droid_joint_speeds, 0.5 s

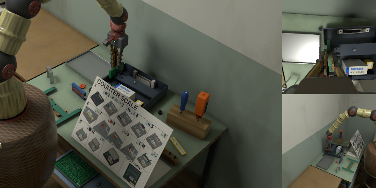R joints 15 38 34 69 0 38 1, 668 -176 118, 0 0 -100, -28 -96 0, 11. Torso joints 409. Base. Camera -845 -790 1367, 72 22 -66, 36 -93 8

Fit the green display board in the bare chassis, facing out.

[0.01, -0.15, 0.02, 0.12, 0.00, 0.02, -0.26, 0.95, 0.000, 0.000, 0.000, 0.000]
